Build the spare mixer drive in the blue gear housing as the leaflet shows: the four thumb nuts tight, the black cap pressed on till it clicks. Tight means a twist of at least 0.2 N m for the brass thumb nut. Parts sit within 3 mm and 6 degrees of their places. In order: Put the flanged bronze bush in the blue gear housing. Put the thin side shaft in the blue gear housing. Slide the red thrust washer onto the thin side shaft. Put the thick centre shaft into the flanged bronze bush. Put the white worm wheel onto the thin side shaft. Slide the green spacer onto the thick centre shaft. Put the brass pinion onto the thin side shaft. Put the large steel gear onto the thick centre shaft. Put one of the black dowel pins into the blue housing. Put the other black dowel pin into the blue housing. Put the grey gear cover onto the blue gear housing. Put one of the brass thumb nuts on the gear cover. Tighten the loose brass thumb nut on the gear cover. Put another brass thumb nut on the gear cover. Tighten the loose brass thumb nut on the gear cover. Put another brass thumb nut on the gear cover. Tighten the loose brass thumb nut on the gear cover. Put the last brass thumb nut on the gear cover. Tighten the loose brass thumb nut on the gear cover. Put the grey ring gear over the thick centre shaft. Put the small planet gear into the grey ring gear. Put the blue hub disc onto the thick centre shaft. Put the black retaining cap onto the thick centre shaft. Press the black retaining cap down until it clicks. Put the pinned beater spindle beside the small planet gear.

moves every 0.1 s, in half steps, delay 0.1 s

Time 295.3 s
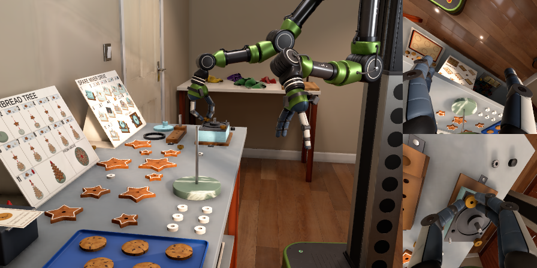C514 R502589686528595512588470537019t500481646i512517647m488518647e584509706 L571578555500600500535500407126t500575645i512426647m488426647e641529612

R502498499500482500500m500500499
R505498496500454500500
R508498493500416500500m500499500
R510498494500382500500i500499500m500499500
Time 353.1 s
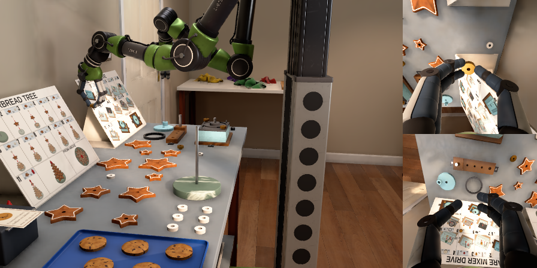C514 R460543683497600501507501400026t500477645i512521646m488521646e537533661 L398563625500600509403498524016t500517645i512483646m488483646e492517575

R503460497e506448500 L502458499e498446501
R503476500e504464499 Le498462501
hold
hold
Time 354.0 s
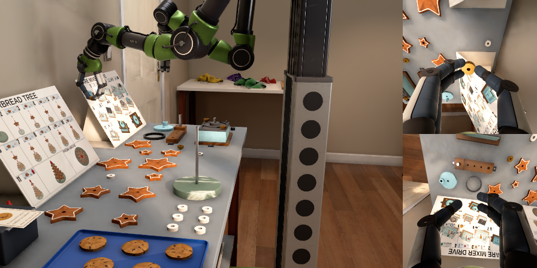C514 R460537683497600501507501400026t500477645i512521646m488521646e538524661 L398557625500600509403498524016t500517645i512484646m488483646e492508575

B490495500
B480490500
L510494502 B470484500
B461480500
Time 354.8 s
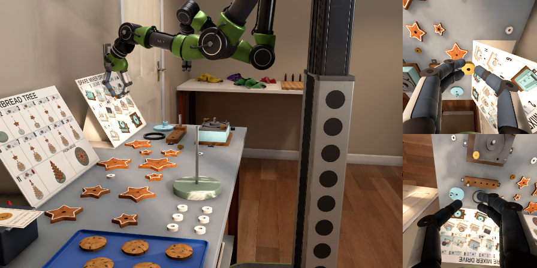C514 R485537694497600501507502400026t500477645i512521646m488521646e563524672 L423557636500600509403498524016t500517645i512484646m488483646e517508586

B444470501
B446472501
B450475500
B456478499
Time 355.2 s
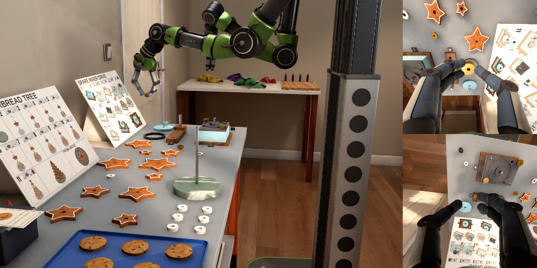C514 R510537706497600501507501400026t500477645i512521646m488521646e588524684 L448557648500600509403498524016t500517645i512484646m488483646e541508598

B463481500
B472486500
B483491500
hold
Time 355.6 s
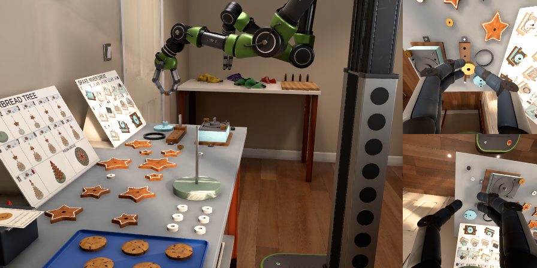C514 R528537714497600501507501400026t500477645i512521646m488521646e605524692 L465557656499600509403497524016t500517645i512484646m488483646e558508606

hold
hold
hold
hold
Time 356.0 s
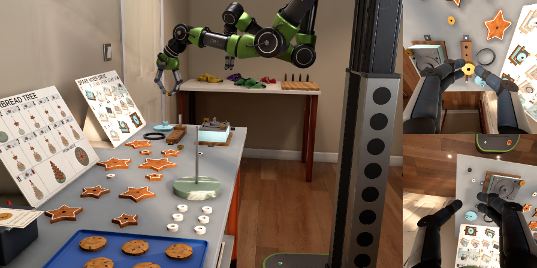C514 R528537714497600501507502400026t500477645i512521646m488521646e606524693 L465558656500600509403498524016t500517645i512484646m488483646e559508607

hold
hold
hold
hold
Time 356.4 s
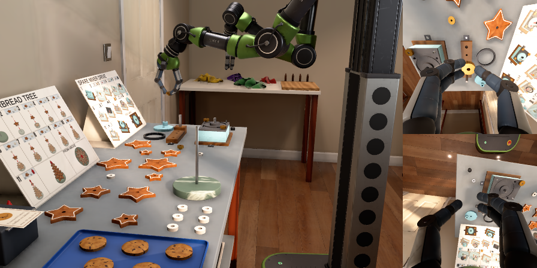C514 R529537715497600501507501400026t500477645i512521646m488521646e607524693 L466557656500600509403498524016t500517645i512484646m488483646e560508607

hold
hold
hold
hold
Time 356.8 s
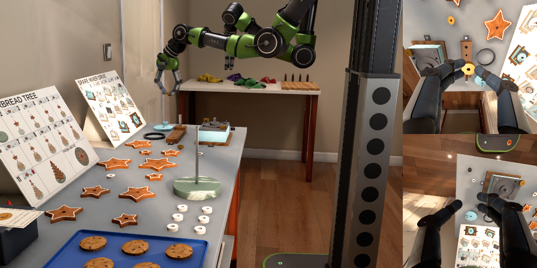C514 R528537715497600501507501400026t500477645i512521646m488521646e606524693 L466557656500600509403498524016t500517645i512484646m488483646e560508607

hold
L511494498500496500500
L524492497500492500500
L546494497500482500500
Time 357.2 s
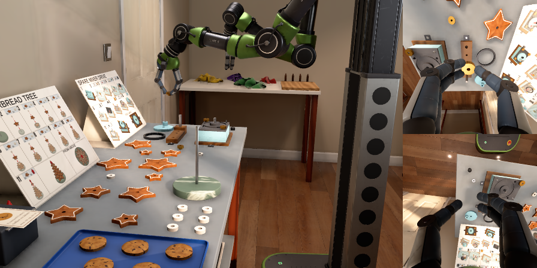C514 R529537715497600501507501400026t500477645i512521646m488521646e606524693 L466557656500600509403498524016t500517645i512484646m488483646e560508607

L567500497499470498500
L587510499499456498500
L599520498499442498500
L606534497499432498500
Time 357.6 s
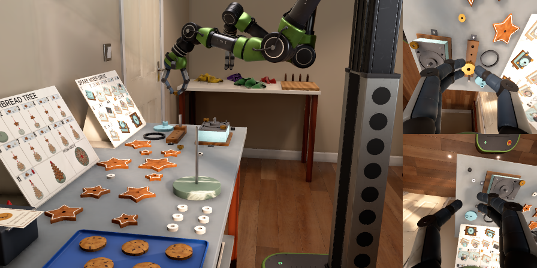C514 R528537715497600501507501400026t500477645i512521646m488521646e606524693 L475557656499600508400498509016t500517645i512484646m488483646e567512606

L605546496496426498500
L594560498496428498500
L578568498497436497500
L554570498499450498500
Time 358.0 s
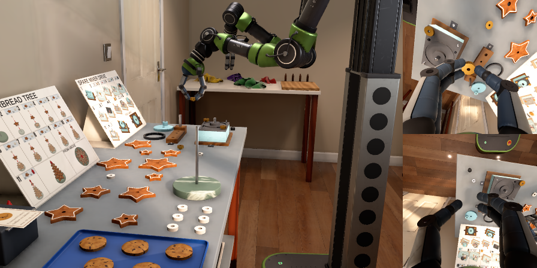C514 R528537715497600501507501400026t500477645i512521646m488521646e606524693 L492564656497600507404499471016t500517645i512484646m488483646e578517604

L534566497499464498500
L517552498
L509538498
L504524499500496500500
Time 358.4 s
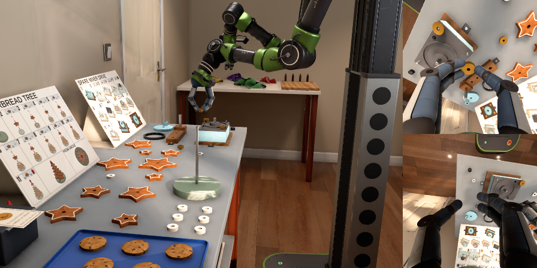C514 R528537715497600501507501400026t500477645i512521646m488521646e606524693 L498575656496600505414499449016t500517645i512484646m488483646e581517605

hold
L503506500
hold
Lt500492497i500506498m500505499
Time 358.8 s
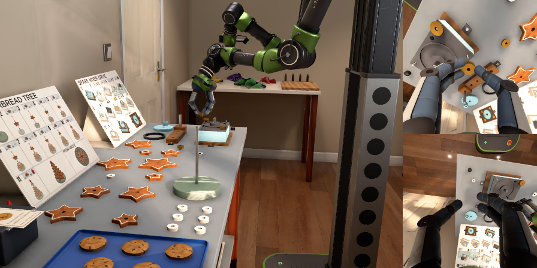C514 R528537715497600501507501400026t500477645i512521646m488521646e606524693 L499578656497600505415500448016t500517645i512484646m488483646e580517605

hold
hold
hold
hold
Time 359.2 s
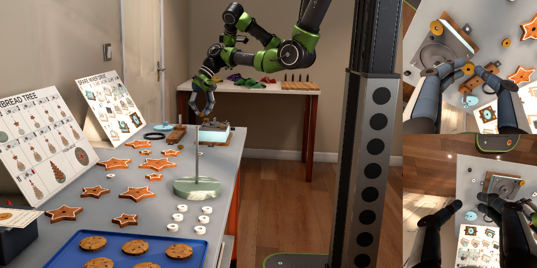C514 R528537715497600501507501400026t500477645i512521646m488521646e606524693 L499578656496600505415499448016t500516645i512483646m488483646e580517605

hold
L504504499
L506512498
L507526499
L504538499503502500500
L504538499
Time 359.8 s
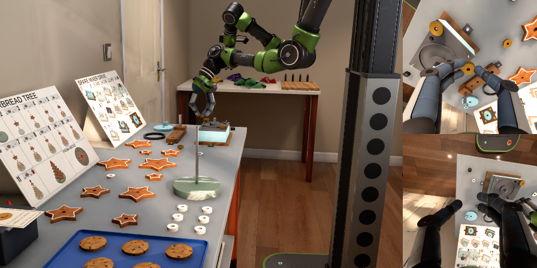C514 R528537715497600501507501400026t500477645i512521646m488521646e606524693 L499579656496600505415499448016t500516645i512483646m488483646e581517605

L502530499
L502520499
hold
L502504499
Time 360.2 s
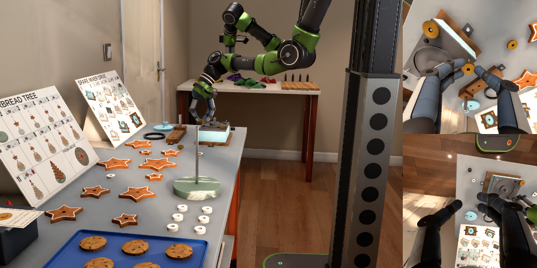C514 R528537715497600501507501400026t500477645i512521646m488521646e606524693 L499585656497600506414500449016t500516645i512483646m488483646e580517605

hold
hold
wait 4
L503502497501500502500
L503504497
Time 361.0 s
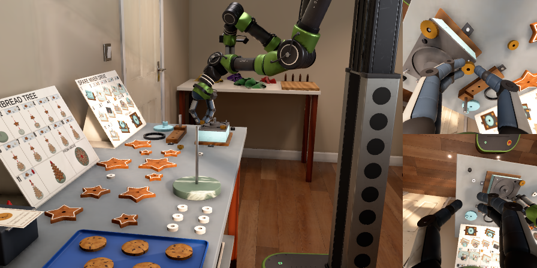C514 R528537715497600501507501400026t500477645i512521646m488521646e606524693 L499586656497600506414500449016t500516645i512483646m488483646e580517605

L503506497504500502500
L503506497
L503506497
L503506497500500500500
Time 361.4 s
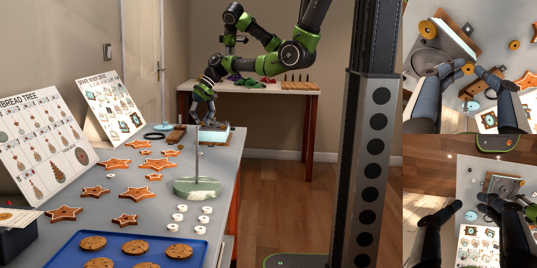C514 R528537715497600501507501400026t500477645i512521646m488521646e606524693 L499588656496600508414500449016t500516645i512483646m488483646e581518604

Lt500493498m500507498
L502502499
hold
L502500499
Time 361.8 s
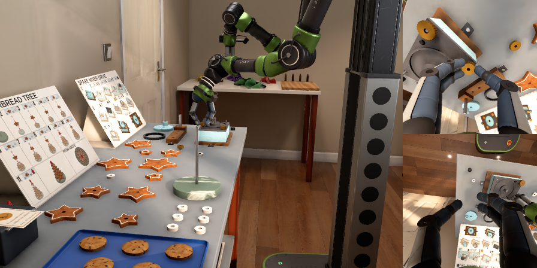C514 R528537715497600501507501400026t500477645i512521646m488521646e606524693 L499588656496600507414500449016t500517645i512483646m488483646e581518604

hold
hold
L502502499
L502504499
L502506499
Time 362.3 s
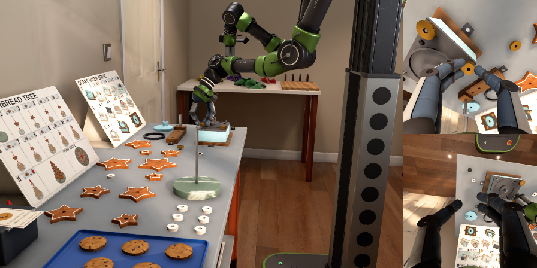C514 R528537715497600501507501400026t500477645i512521646m488521646e606524693 L499589656496600507414500449016t500517645i512483646m488483646e581517605

hold
L503502497
hold
hold
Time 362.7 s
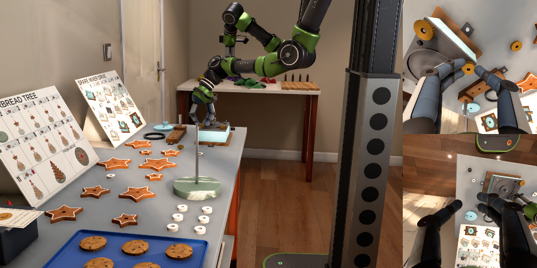C514 R528537715497600501507501400026t500477645i512521646m488521646e606524693 L499590656496600507414500449017t500517645i512484646m488483646e581517605

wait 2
L502498499500514500500
L502498499500534500500
L502498499500558500500
L502500499500578500500
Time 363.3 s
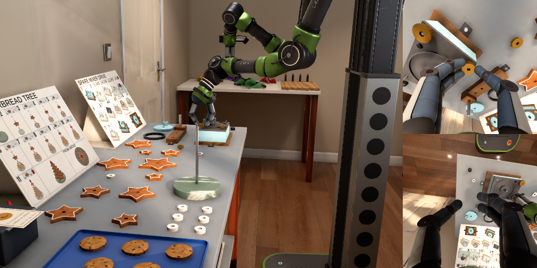C514 R528537715497600501507501400026t500477645i512521646m488521646e606524693 L499590656496600508411500454016t500517645i512484646m488483646e581518604

L502500499501590502500
L500500500501598502500
L502500499501600502500
L500498500501594502500
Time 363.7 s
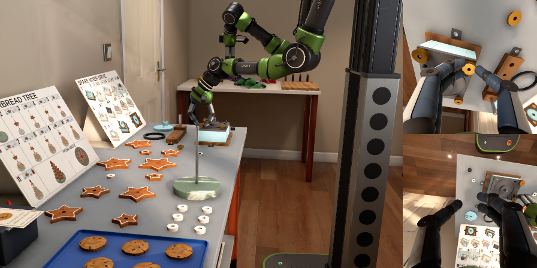C514 R528537715497600501507501400026t500477645i512521646m488521646e606524693 L499590656502600508400501506016t500517645i512484646m488484646e584519600

L500498500501568502500
L500498500501540502500
hold
hold
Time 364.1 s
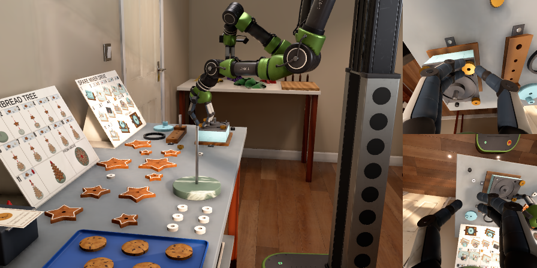C514 R528537715497600501507501400026t500477645i512521646m488521646e606524693 L499590657504600507409501541016t500517645i512484646m488484646e584520597

hold
hold
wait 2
L503498500493500504500t500494498i500504499m500504499
L504498502485496508500t500498500i500501500m500501500
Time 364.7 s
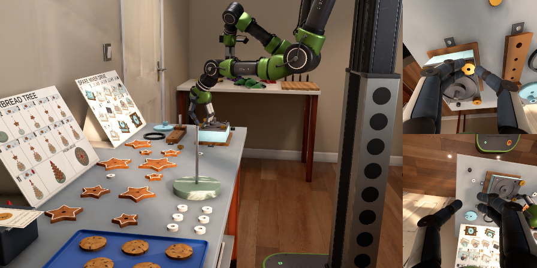C514 R528537715497600501507501400026t500477645i512521646m488521646e606524693 L499590657504600507409500542016t500517645i512484646m488484646e584520597

L504496502483472502500t500501500i500499500m500499500
L502496499488448495500t500502500i500498500m500498500
L499496498492430488500t500502500m500498500
L497496497497422484500i500498500
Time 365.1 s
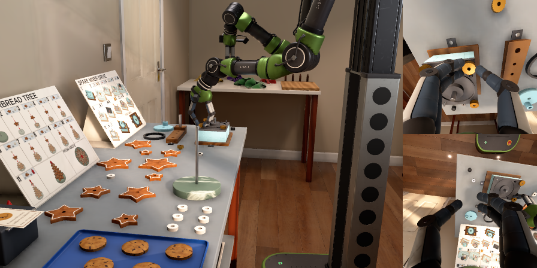C514 R528537715497600501507501400026t500477645i512521646m488521646e606524693 L499590657503600500405503531020t500519646i512482646m488482647e583519600

L497496497498420483500
L496496495500422482500t500501500i500500499
L498496494503422482500i500500499m500499500
L499496493505422482500i500500501
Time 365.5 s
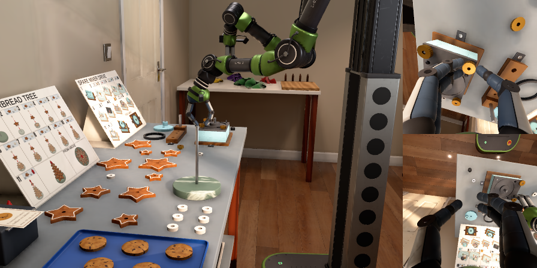C514 R528537715497600501507501400026t500477645i512521646m488521646e606524693 L499589656512599502401512488022t500520646i512481646m488481647e577516605

L501496492505422482500i500499501
L501496492507418483500
L502496490509398486500
L505496490511376488500
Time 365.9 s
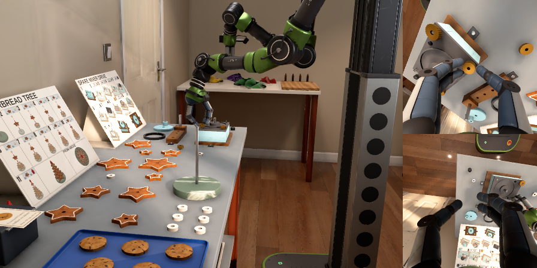C514 R528537715497600501507501400026t500477645i512521646m488521646e606524693 L499589656519597513418523448023t500521646i512480647m488480647e571513608

L509498489509358492500
L512498492505348496500
L513498494502346499500
L514498498500344500500
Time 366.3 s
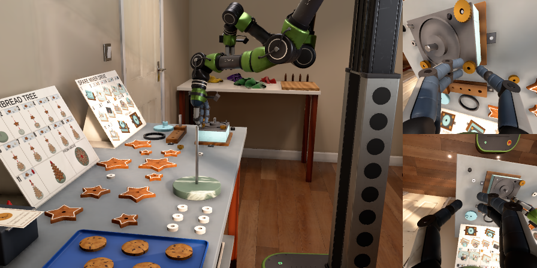C514 R528537715497600501507501400026t500477645i512521646m488521646e606524693 L499589655511595528465530411024t500521646i512480647m488480647e570513607

L514498501499344498500
L513498502499344498500
L511498504499344498500
L510498505499348498500
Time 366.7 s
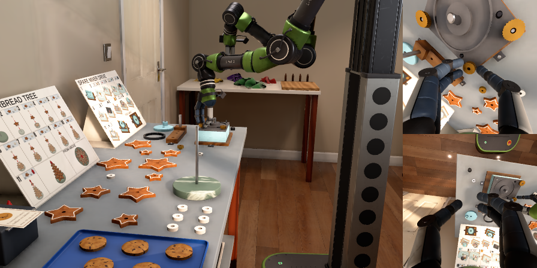C514 R528537715497600501507501400026t500477645i512521646m488521646e606524693 L501589656482595525554531422024t500521646i512480647m488480647e571513607

L510498505500368497500
L508498503500392497500
L505500503502410499500
L503500503500418500500
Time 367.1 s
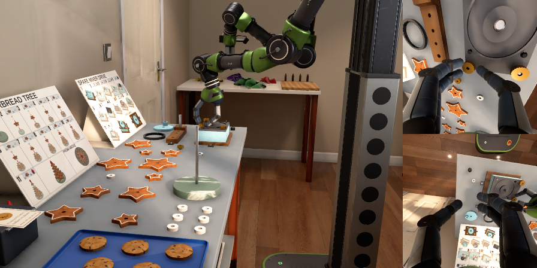C514 R528537715497600501507501400026t500477645i512521646m488521646e606524693 L502589657471595506594530481024t500521646i512480647m488480647e571513607

L501500504500420500500
L501498504500422500500
L501498504500422500500
L501498504501422502500
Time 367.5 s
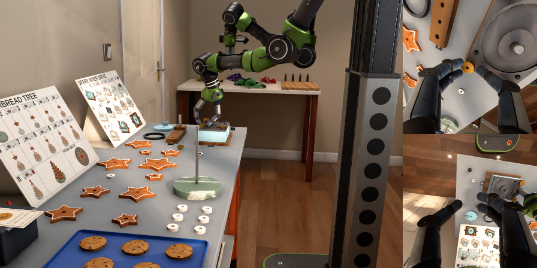C514 R528537715497600501507501400026t500477645i512521646m488521646e606524693 L501589657471595492592530524024t500521646i512480647m488480647e570513608

L500498506503422500500
L498498504503422500500
L497498503500424500500
L497498503500424500500
